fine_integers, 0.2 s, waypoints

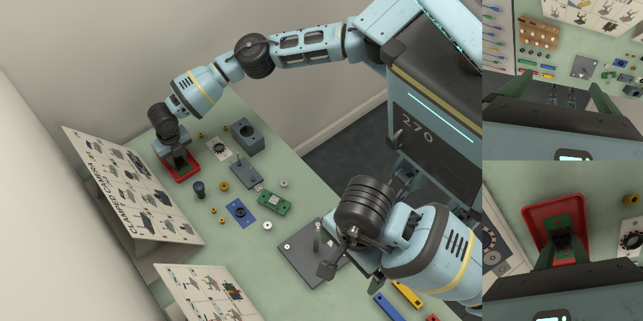R 543 -542 22, 0 1 -100, -100 0 0, 33. L 485 116 405, 0 0 -100, 0 -100 0, 110. Base. Camera 761 294 1208, -26 -50 -83, -81 58 -9
54300,-54205,2152,-22164,22141,60,3279,48521,11621,40525,-31397,-22,-47,11000,0,0,0

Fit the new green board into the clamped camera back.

54275,-54123,4923,-22253,22207,16,3279,48496,11641,40579,-31420,-27,-1,11000,-45,2,-1
